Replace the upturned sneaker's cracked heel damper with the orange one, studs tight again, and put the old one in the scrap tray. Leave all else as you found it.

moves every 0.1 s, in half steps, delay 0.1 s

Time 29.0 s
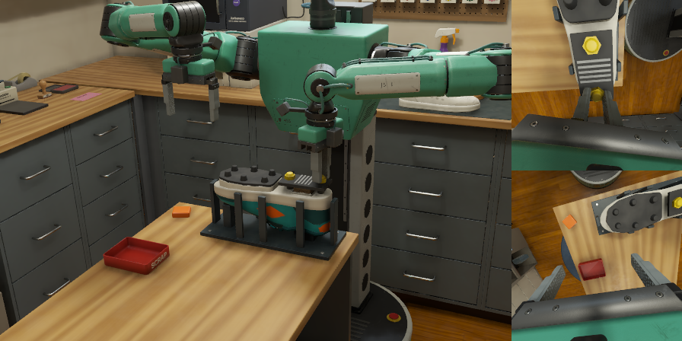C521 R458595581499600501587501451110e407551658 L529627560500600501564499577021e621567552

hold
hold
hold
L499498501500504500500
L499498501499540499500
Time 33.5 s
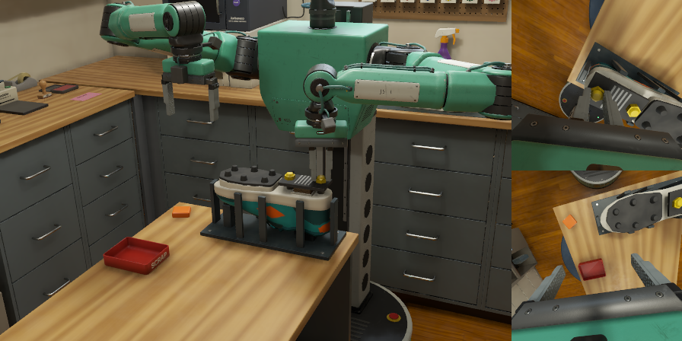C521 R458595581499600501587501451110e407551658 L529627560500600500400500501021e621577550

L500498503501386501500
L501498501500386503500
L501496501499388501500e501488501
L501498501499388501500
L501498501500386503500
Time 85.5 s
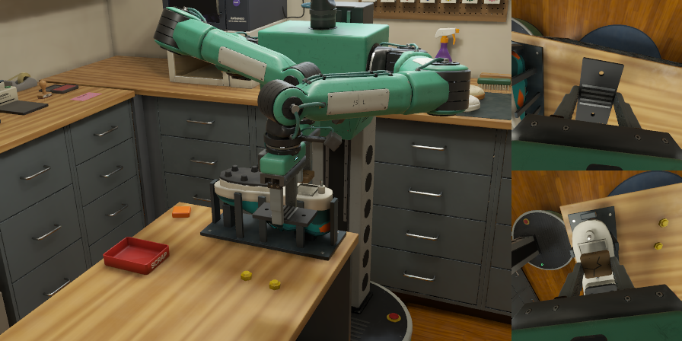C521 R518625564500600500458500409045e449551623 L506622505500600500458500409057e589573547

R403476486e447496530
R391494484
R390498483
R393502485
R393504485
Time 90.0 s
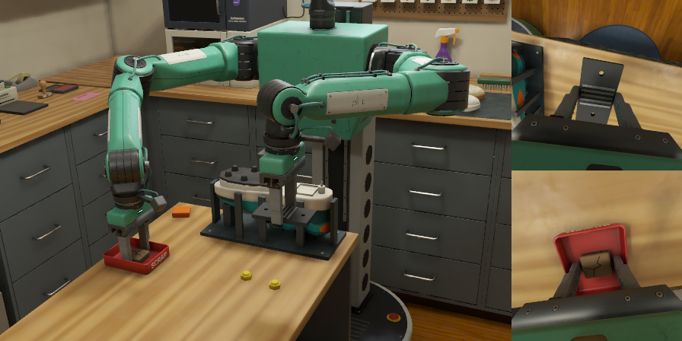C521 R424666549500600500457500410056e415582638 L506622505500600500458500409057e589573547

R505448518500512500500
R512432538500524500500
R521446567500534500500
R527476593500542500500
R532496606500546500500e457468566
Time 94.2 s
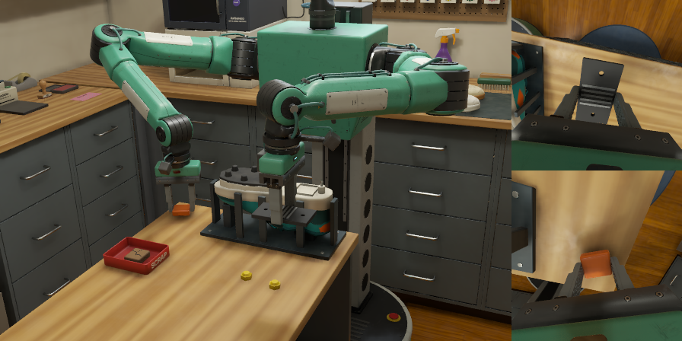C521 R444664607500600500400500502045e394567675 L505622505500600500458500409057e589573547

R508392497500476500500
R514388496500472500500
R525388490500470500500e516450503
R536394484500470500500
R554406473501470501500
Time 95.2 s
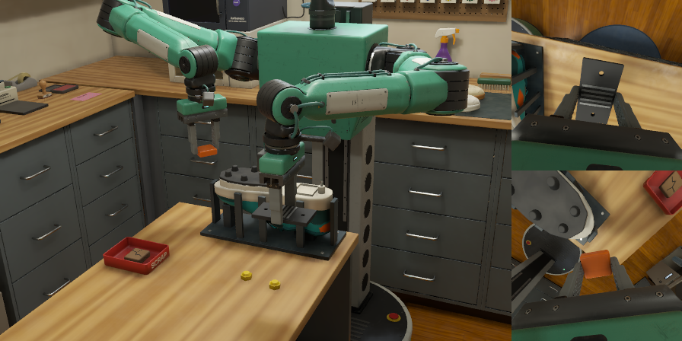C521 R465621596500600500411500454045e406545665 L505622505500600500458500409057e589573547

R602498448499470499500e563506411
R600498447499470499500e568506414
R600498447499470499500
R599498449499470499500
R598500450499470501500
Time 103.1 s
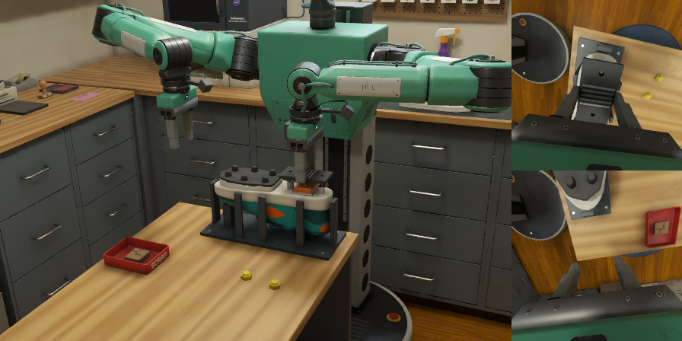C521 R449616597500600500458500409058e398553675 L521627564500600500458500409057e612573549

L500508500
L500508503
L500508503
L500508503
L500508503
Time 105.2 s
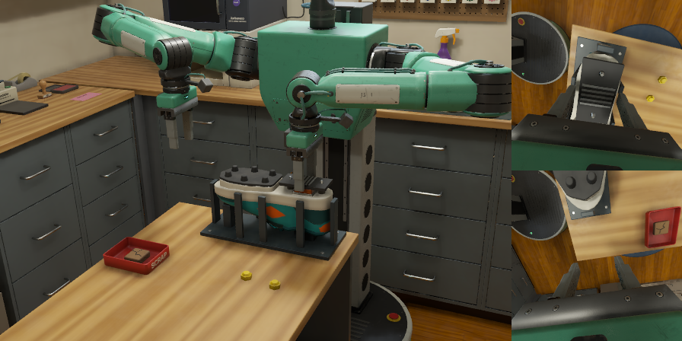C521 R448616597500600500458500409058e398553675 L520631564500600500458500409069e612575548

L494462495499492501500
L479442479500476500500
L461442460500458500500
L441464440501444501500e445480496
L430492428500434500500e435488496
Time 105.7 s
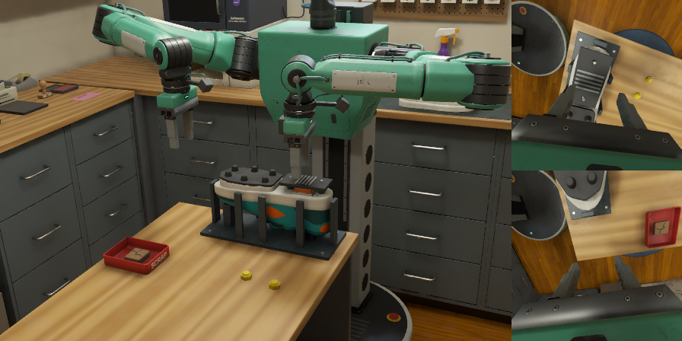C521 R449616597500600500458500409058e398553675 L516621560500600500474500403069e608571549

L429512424500432500500e429498496
L430526425499430501500
L435540429499432501500
L439556436499432501500
L444570443499430501500
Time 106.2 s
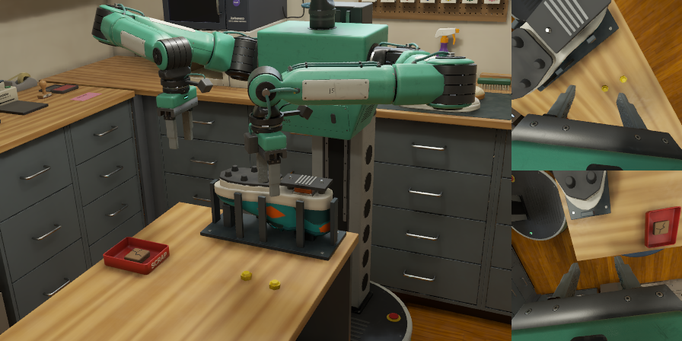C521 R448616597500600500458500409058e398553675 L497625540500600501535501406069e591571548

L453582450499430501500e439536502
L465592461499432501500
L477594474499432501500
L488590487499430501500
L495574493499438501500
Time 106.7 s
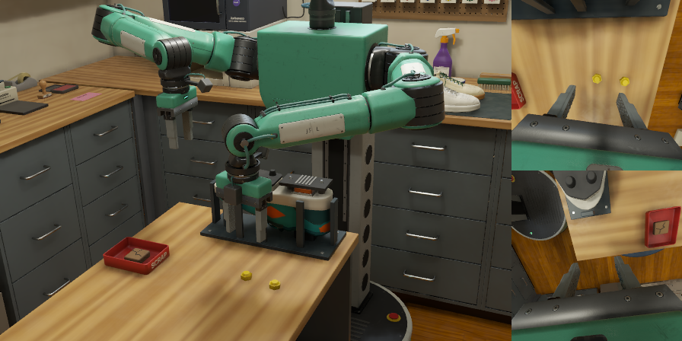C521 R448616597500600500458500409058e398553675 L486647528500600501584500445069e577581548

L499550499499460501500
L501528501500478500500
hold
Le492496501
L501498501
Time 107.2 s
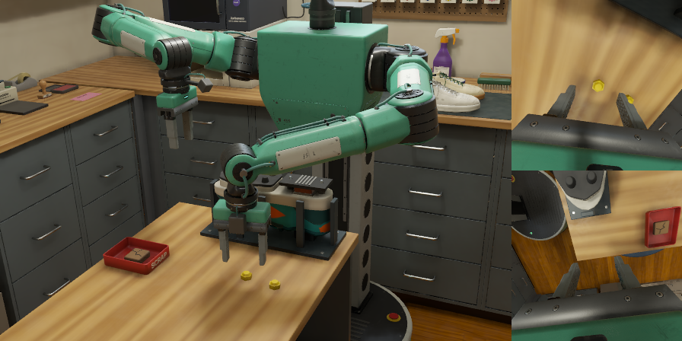C521 R448616597500600500458500409058e398553675 L485659527500600500597500476069e575588548

hold
hold
L504508501500500500467
L506520500
L506532500
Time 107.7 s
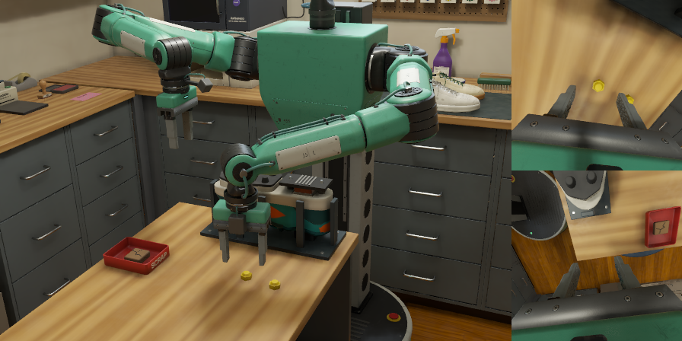C521 R448616597500600500458500409058e398553675 L485659527500600500597500476059e575587548

L504538501
L503532500
L501520501500502500500
hold
hold
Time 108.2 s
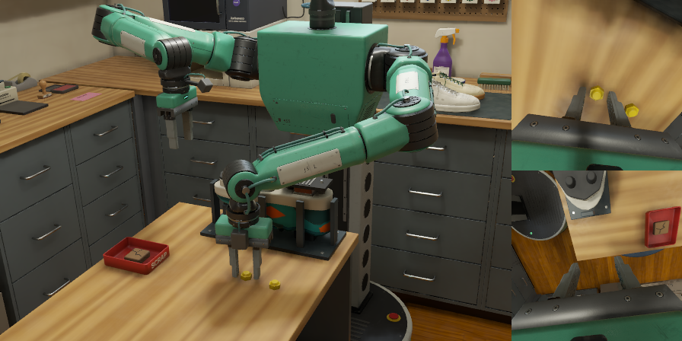C521 R448616597500600500458500409058e398553675 L486668526500600500597500475036e574592549

hold
hold
L501498501499500501464
hold
L501498501500500500500
hold
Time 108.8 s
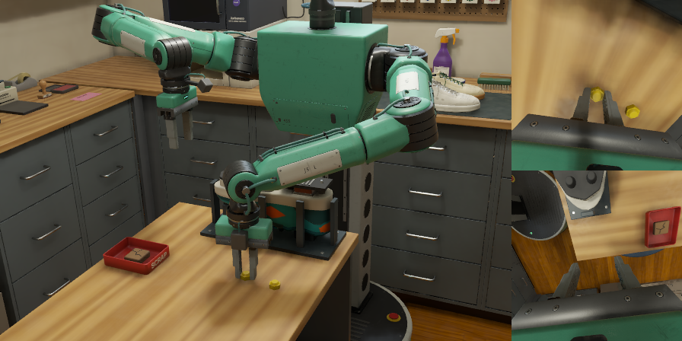C521 R448616597500600500458500409058e398553675 L486668527500600500597500475021e575592548

L501496501
L503482503
L503462503500498500500
L504434504500486500500e504466498
L507410507500472500500e507454498
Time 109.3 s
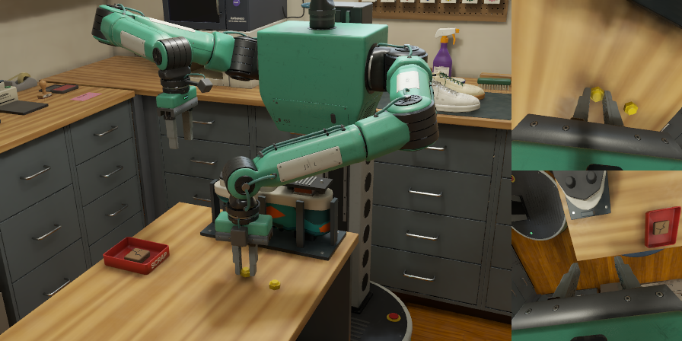C521 R448616597500600500458500409058e398553675 L486664527500600500597500475021e575590548

L509396514500466500500e511448499
L513396522500464500500e516448500
L520398531500464500500e521452500
L528404541500462500500e528450501
L536416556500462500500e538454502
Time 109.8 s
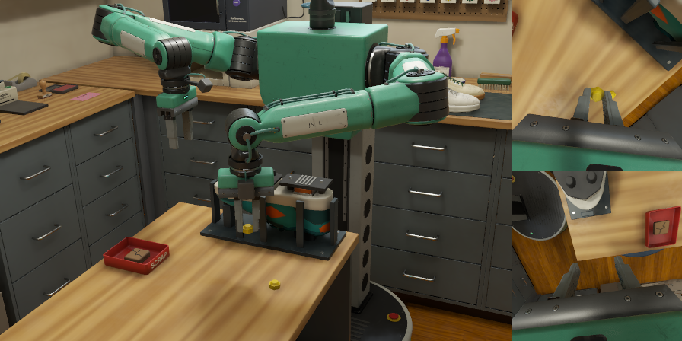C521 R448616597500600500458500409058e398553675 L488639531500600500600500505021e580576548

L542428567501464501500e543458503
L550444576503464500500
R501498501499500501500 L553458582501462499500
L556472587501462499500
L557482590501464501500
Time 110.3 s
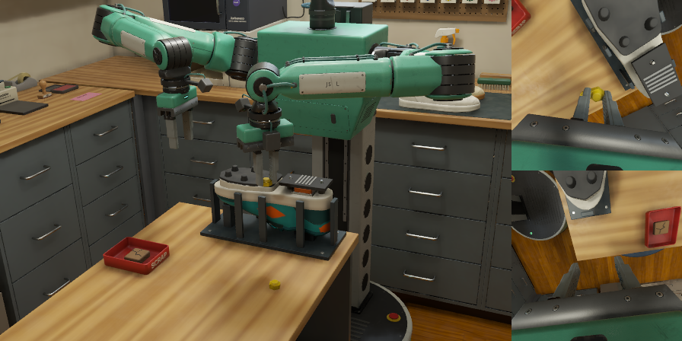C521 R448616597500600500458500409058e398553675 L499622548500600499592501539021e593565549

L552492580501464501500e539486505
L544498568501464499500e527484505
L528502546501468499500
L516504527501476501500
L508504512501488501500
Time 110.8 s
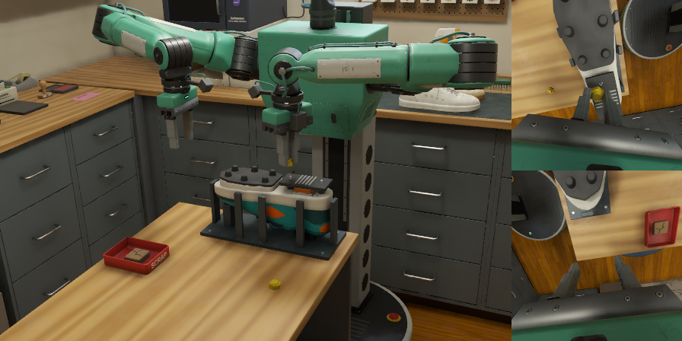C521 R449616597500600500458500409058e398553675 L511619567500600499575501566021e603561550

L503502505
hold
hold
L500512500
L501526499
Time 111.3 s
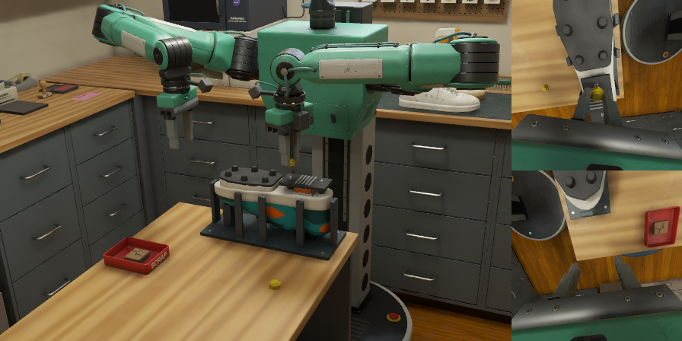C521 R448616597500600500458500409058e398553675 L512620568499600500571500570021e604562550

L503530500
L501524501
L501516501
L501510501
L501508501
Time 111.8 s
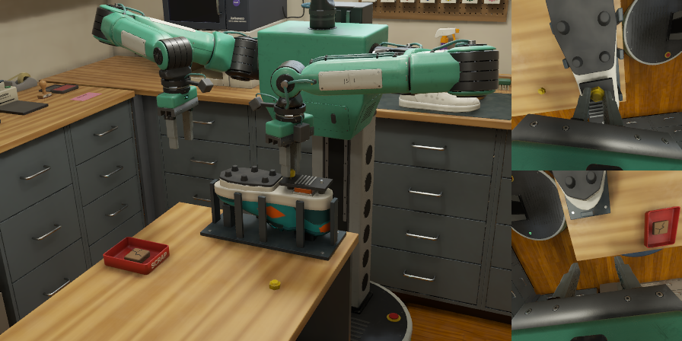C521 R448616597500600500458500409058e398553675 L512627568500600500571500570021e603565549

L500506503
hold
L500502503500498500500
hold
L500502503500500500500
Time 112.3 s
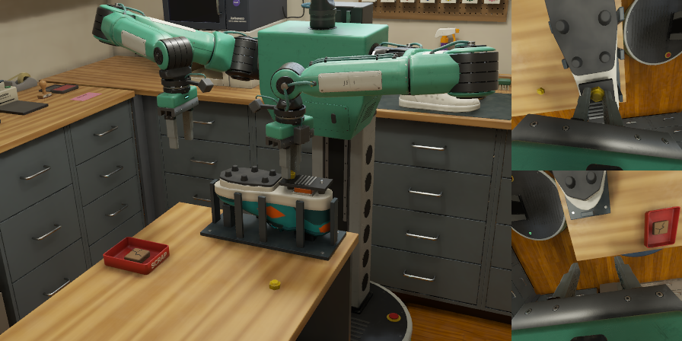C521 R449616597500600500458500409058e398553675 L512628568500600500571500571021e603565549

L500502503500508500500
L500502503500540500500
L500500503500574500500
L500500503499592499500
L500502503499596499500
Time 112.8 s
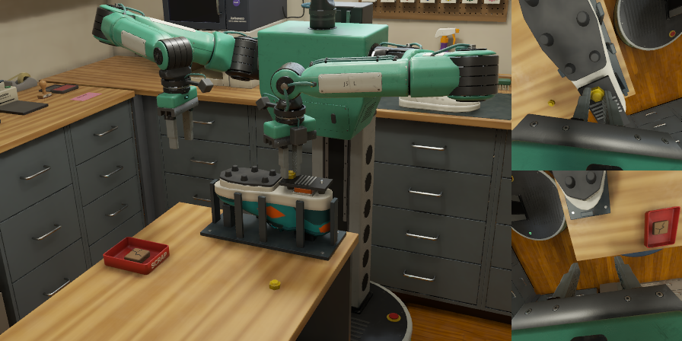C521 R448616597500600500458500409058e398553675 L512628568500600500591500541021e603567549

L500502503499598499500
L501500501499596499500
L501500501499596499500
L501500501499598499500
L501502501499596499500
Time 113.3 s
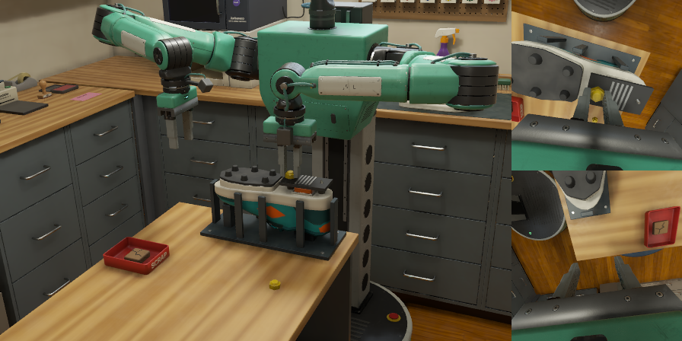C521 R448616597500600500458500409058e398553675 L512628568500600500590500456021e603571548

L501502501499596499500
L501502501499596499500
L501500501499596499500
L503500500499596499500
L503500500499596499500
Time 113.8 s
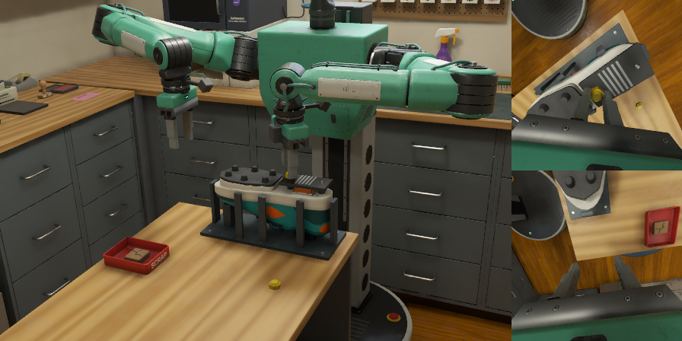C521 R448616597500600500458500409058e398553675 L512628568500600500524500403021e603575547

L503502500499596499500
L503500500499594499500
L503500500497594500500
L503502500497596500500
L503502500497596500500
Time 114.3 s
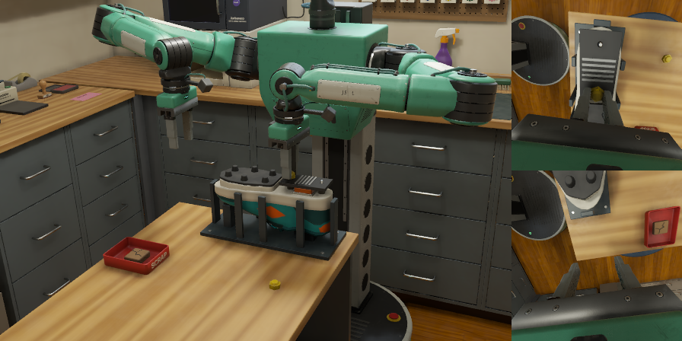C521 R448616597500600500458500409058e398553675 L512628568500600501441501419021e603579547

L503502500497596500500
L503500500497596500500
L503500500497596500500
L501502499497596500500
L501500499497596500500
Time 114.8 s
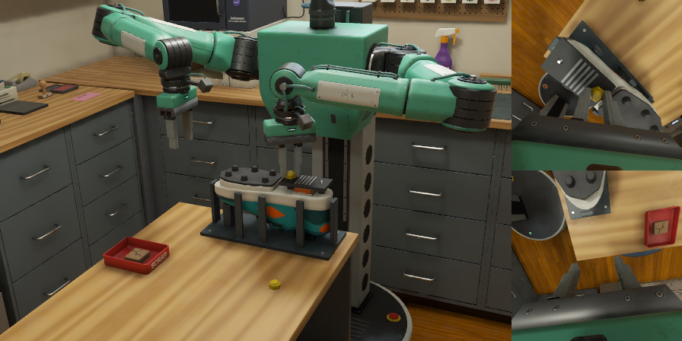C521 R448616597500600500458500409058e398553675 L512628568500600500400500494021e602582547

L501500499499596501500
R501498501 L501500499500596500500
L501502499497594500500
L501502499499594501500
L500500500499596501500
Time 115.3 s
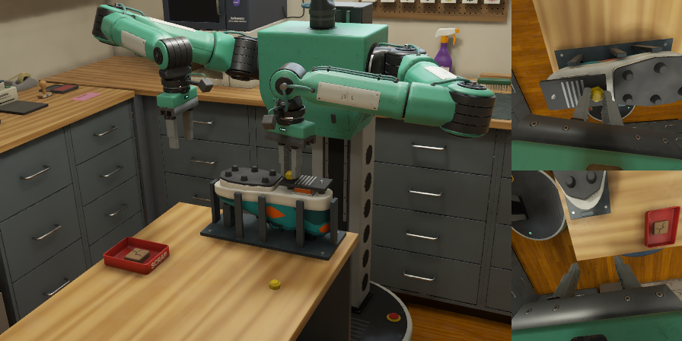C521 R448616597500600500458500409058e398553675 L512628568500600500431500573021e602585547

L500500500497588500500
L500500500499552501500
L500500500500518500500
hold
hold
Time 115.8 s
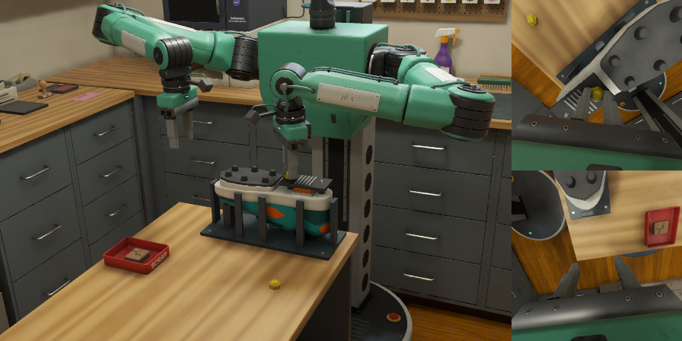C521 R448616597500600500458500409058e398553675 L512628568500600500475500597021e602586547

L501498501500500500500
hold
hold
hold
L501498501500500500511
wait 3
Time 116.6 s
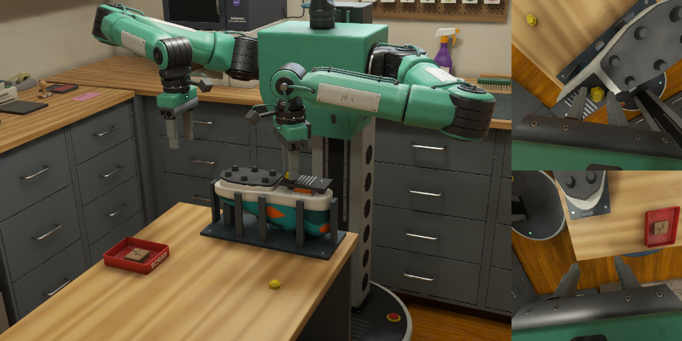C521 R448616597500600500458500409058e398553675 L512628568500600501475499597032e602586547

L500498503500494500500
L500500503499456501500
L501500501499410501500
L501500501500386500500
L501498501500380500500e497492500
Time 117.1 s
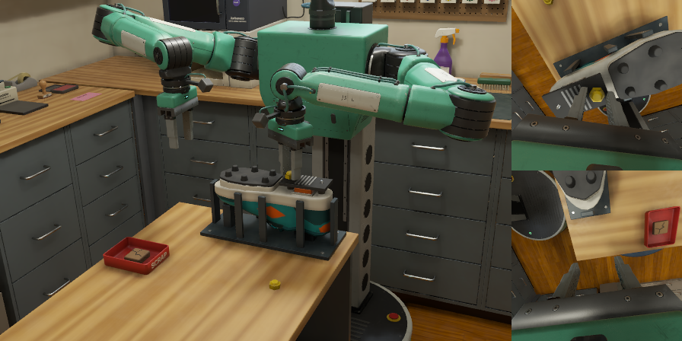C521 R448616597500600500458500409058e398553675 L512628568500600500437500578032e602586547

L500498503500380500500
L501498501499380501500
L501500501500380500500e497496500
L501500501501382501500
L501498501500382503500
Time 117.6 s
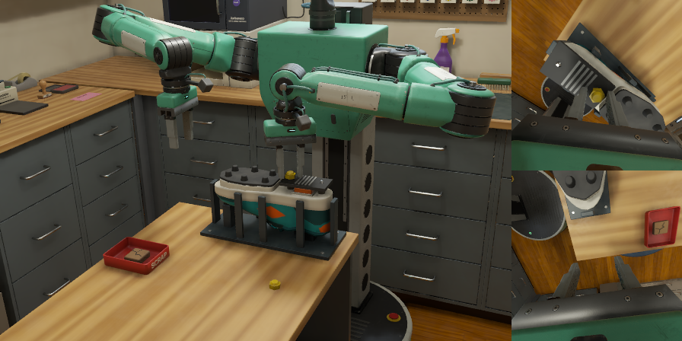C521 R448616597500600500458500409058e398553676 L512628568500600500402500480032e602585547

L501496501499380501500e497494500
L501498501500380500500
L500498503501382501500e500492500
L500500503501380501500
L501498501501380501500
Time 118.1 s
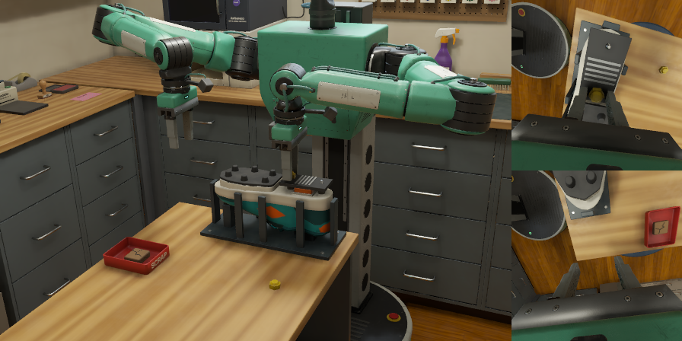C521 R448616597500600500458500409058e398553675 L512628568500600500472500404032e602583547

L501498501500380500500
L503498503500382500500e500492500
L501498501499382501500
L501498501500380503500
L501498501501380501500e503492500
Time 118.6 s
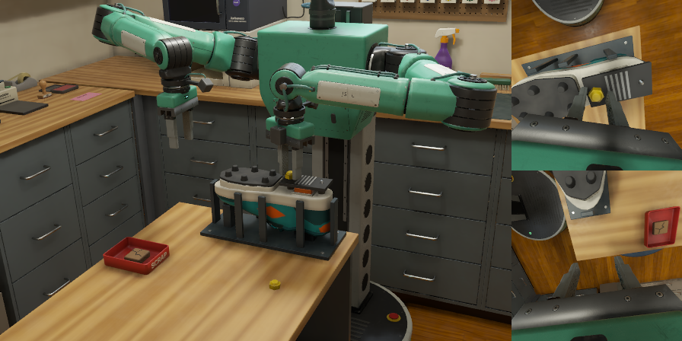C521 R448616597500600500458500409058e398553675 L512628568500600499573500431032e602581547

L501498501501380501500
L501498501500380500500
L502500504500380500500e500496500
L500498503500380503500
L501496501500388503500
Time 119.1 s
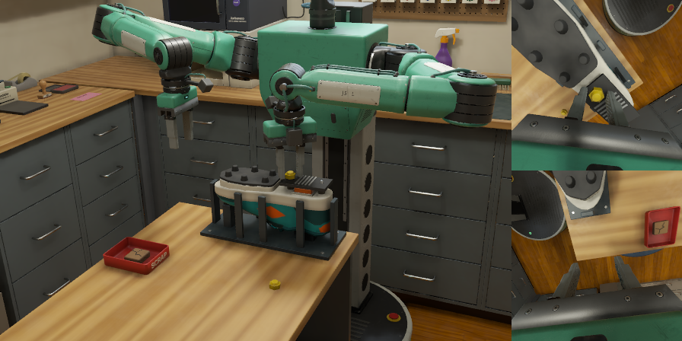C521 R448616597500600500458500409058e398553675 L512628568500600500594500533032e602579547

L501496501500426500500
L501500501500470500500
Le503494500
hold
hold
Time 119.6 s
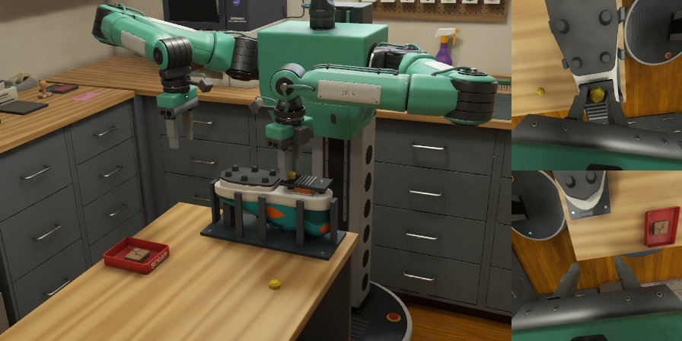C521 R448616597500600500458500409058e398553676 L512628568500600500571500571032e603578547

L503498503500500500468
hold
hold
hold
L500498503500506500500
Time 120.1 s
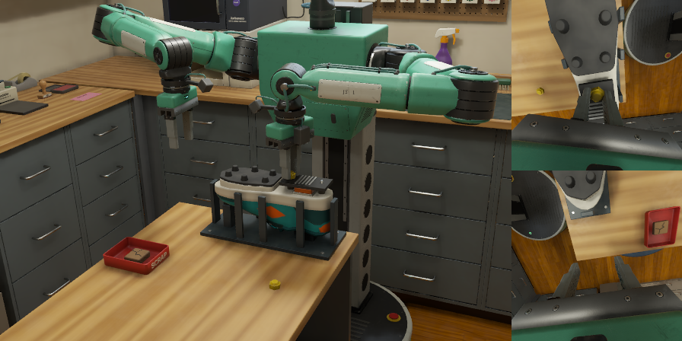C521 R448616597500600500458500409058e398553675 L512628568500600500571500571021e603578547

L500498503500544500500
L500498503499590499500
L500498503499614499500
L501498501499618499500e499510499
L501498501499618499500
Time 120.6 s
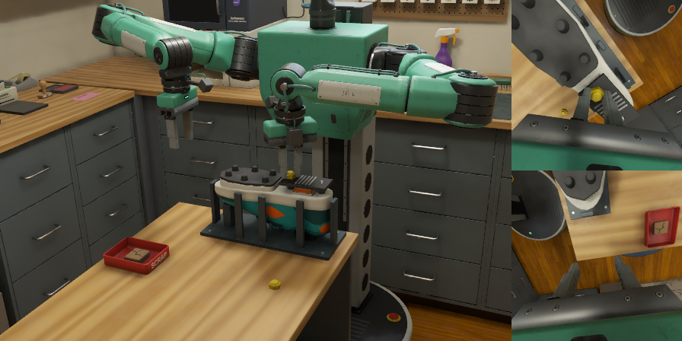C521 R449616597500600500458500409058e398553675 L512628568500600500599500513021e603580547

L501498501500620497500
L501498501500620497500e496508499
L501498501499620499500
L503498503499618499500e494502500
L503498503499620499500
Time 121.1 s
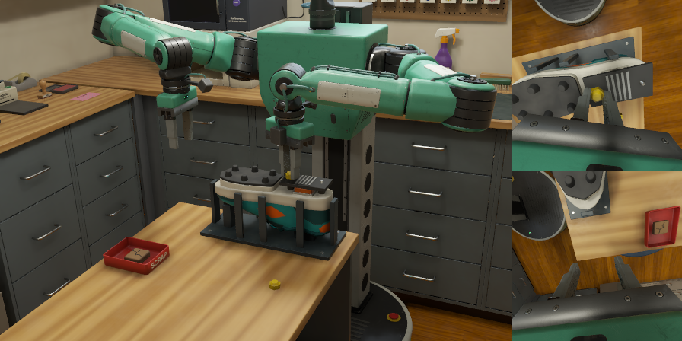C521 R448616597500600500458500409058e398553676 L512628568500600500558500418021e602582547

L501498501499618499500
L503498500499620499500
L503498500499620499500e497502500
L501498501499620499500
L501498501499618499500
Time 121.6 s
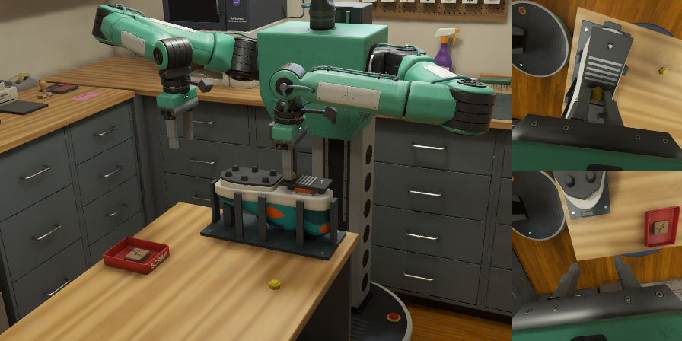C521 R448616597500600500458500409058e398553676 L512628568500600500454500411021e602583547

L501498501499620499500
L501498501499620499500e501504499
L501498501500618500500
L501498501499618501500
L501498501499620501500
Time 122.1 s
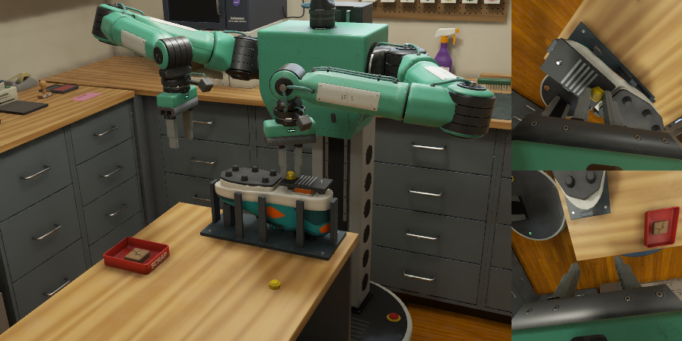C521 R449616597500600500458500409058e398553675 L512628568501600501400501499021e602585547

L501498501499620501500e500504500
L501498501500620500500
L500498503500618500500
L500498503500614500500
L500498503500576500500
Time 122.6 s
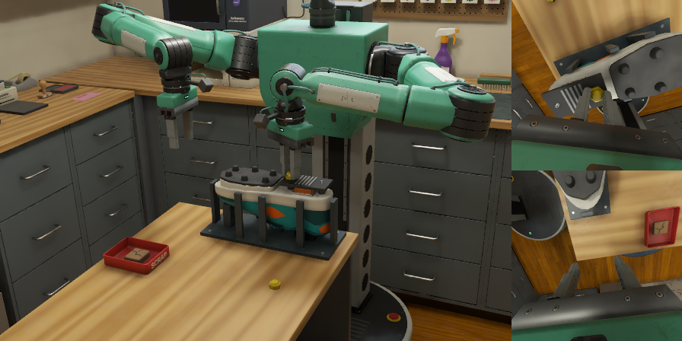C521 R449616597500600500458500409058e398553675 L512628568500600500453500588021e602586547

L500496503499530501500
hold
L500498503500500500500
L500498503500500500511
hold
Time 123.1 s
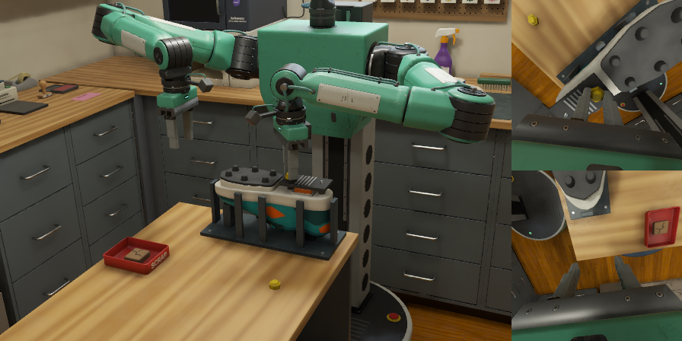C521 R449616597500600500458500409058e398553675 L512628568500600500475500597021e602587547

hold
hold
L501498501500494500500
L501498501500456500500e499494499
L501500501501412501500
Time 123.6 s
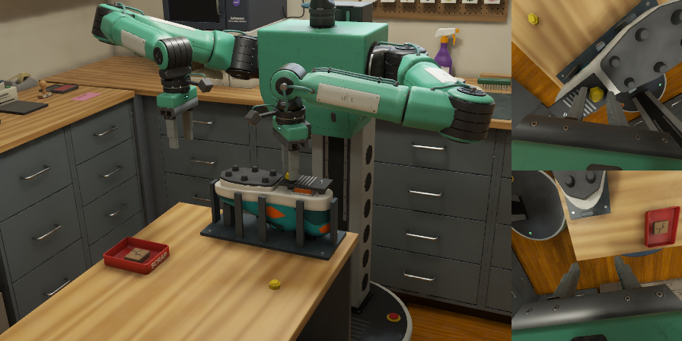C521 R448616597500600500458500409058e398553675 L512628568500600500470500595032e601587547

L501500501501388501500
Re503502497 L501498501500382500500e500492500
L501498501500380500500
L501496501499380501500
L501496501499380501500
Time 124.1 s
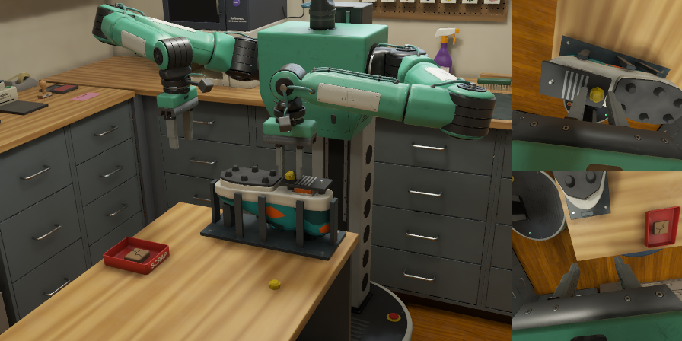C521 R448616597500600500458500409058e398553676 L512628568500600500403500523032e602585547

L503498503501382501500e503492500
Re498506496 L501500501501382501500
L501500501500380500500
L500500503500380500500e494496500
L500494503501382501500
